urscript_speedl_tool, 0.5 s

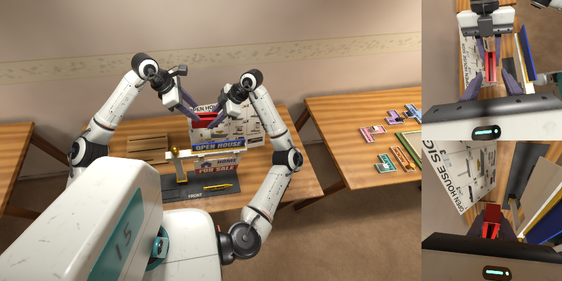R 15 677 483, -50 87 -3, 7 0 -100, 38. L -47 598 473, 50 86 8, 16 0 -99, 56. Base. Camera 1008, 2 87 50, 100 -2 0

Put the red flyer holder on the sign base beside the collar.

speedl(in_tool([-0.039, 0.006, 0.007, -0.08, 0.00, -0.15]), a=5) # right
rq_move(196) # right
speedl(in_tool([0.000, 0.000, 0.000, 0.00, 0.00, 0.00]), a=5) # left
rq_move(144) # left
set_base([0.000, 0.000, 0.000])
